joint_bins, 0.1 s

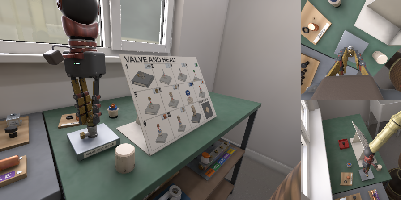R joints 21 22 35 90 0 33 60, 553 -202 870, 0 0 -100, -99 -15 0, 23. Torso joints 249. Base. Camera 241 48 1046, 42 -85 -31, -89 -45 4

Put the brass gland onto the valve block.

128 128 128 128 128 128 166 20 128 128 128 128
